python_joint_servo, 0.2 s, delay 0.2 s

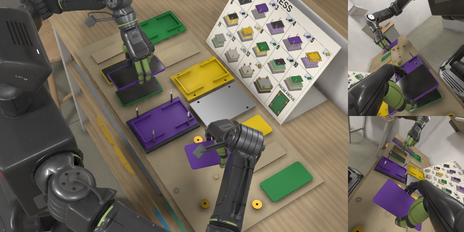R joints 76 63 -67 107 107 -71 -34, 434 -212 126, 0 0 -100, 25 97 0, 70, tips 15 4 124, 24 89 126, 6 89 125, -10 43 56, -22 42 51. L joints 64 56 -54 114 107 -77 -35, 385 150 124, -3 -5 -100, -2 100 -5, 70, tips 15 -5 125, 24 -90 126, 7 -90 125, -10 -42 56, -22 -42 51. Torso joints 336. Base. Camera 3 -709 1191, 30 50 -81, 85 -52 0
right.servo_j([1.322, 1.107, -1.163, 1.875, 1.873, -1.236, -0.597])
right.gripper.move(0.070)
right.move_thumb(0.015, 0.004, 0.124)
right.move_index(0.024, 0.089, 0.126)
right.move_middle(0.006, 0.089, 0.125)
right.move_ring(-0.010, 0.043, 0.056)
right.move_little(-0.022, 0.042, 0.051)
left.servo_j([1.125, 0.976, -0.938, 1.991, 1.868, -1.342, -0.608])
left.gripper.move(0.070)
left.move_thumb(0.015, -0.005, 0.125)
left.move_index(0.024, -0.090, 0.126)
left.move_middle(0.007, -0.090, 0.125)
left.move_ring(-0.010, -0.042, 0.056)
left.move_little(-0.022, -0.042, 0.051)
torso.move(0.336)
base.move(0.000, 0.000, 0.000)

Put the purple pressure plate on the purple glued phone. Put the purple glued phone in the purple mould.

right.servo_j([1.322, 1.107, -1.161, 1.872, 1.877, -1.238, -0.600])
right.gripper.move(0.055)
right.move_thumb(0.017, 0.030, 0.123)
right.move_index(0.023, 0.075, 0.125)
right.move_middle(0.006, 0.076, 0.124)
right.move_ring(-0.011, 0.043, 0.056)
right.move_little(-0.021, 0.041, 0.051)
left.servo_j([1.171, 0.726, -1.012, 1.988, 1.716, -1.281, -0.388])
left.gripper.move(0.055)
left.move_thumb(0.017, -0.041, 0.120)
left.move_index(0.022, -0.071, 0.125)
left.move_middle(0.006, -0.073, 0.123)
left.move_ring(-0.011, -0.042, 0.056)
left.move_little(-0.021, -0.041, 0.051)
